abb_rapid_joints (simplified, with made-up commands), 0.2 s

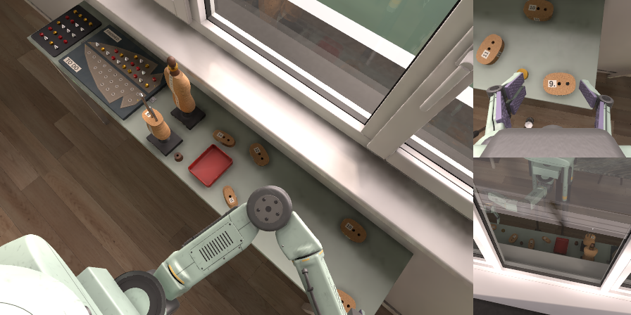R joints 4 110 97 112 -82 -97 -126, 579 -356 80, 49 16 -85, 22 -97 -5, 96. Torso joints 611. Base. Camera 410 -127 1006, 27 30 -92, 71 -70 -2
MoveAbsJ [3.7,109.7,97.2,112.5,-82.4,-97.1,-126.4], v10, fine, tool0;
g_MoveTo 96.4;
Set_torso [611.1];
Set_base [0.0,0.0,0.0];

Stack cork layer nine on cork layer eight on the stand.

MoveAbsJ [6.1,108.9,98.0,110.4,-81.3,-96.9,-126.6], v100, fine, tool0;
